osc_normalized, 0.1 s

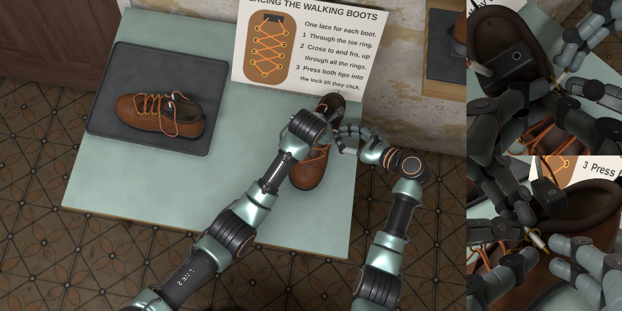R 769 -42 879, 32 84 -44, 90 -41 -13, 8, tips 0 -13 145, 12 12 147, -12 12 146. L 760 1 896, 48 -21 -85, -59 -80 -13, 0, tips 0 7 146, 12 -4 148, -12 -3 147. Base. Camera 133 41 2144, 34 13 -93, 38 -93 1

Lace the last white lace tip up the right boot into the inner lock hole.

[0.000, 0.000, 0.000, 0.000, 0.000, 0.000, 0.88, 0.000, 0.000, 0.000, 0.000, 0.000, 0.000, 0.000, 0.000, 0.000, 0.004, -0.003, -0.005, 0.000, 0.000, 0.000, 1.00, 0.000, 0.000, 0.000, 0.000, 0.000, 0.000, 0.000, 0.000, 0.000, 0.000, 0.000, 0.000]
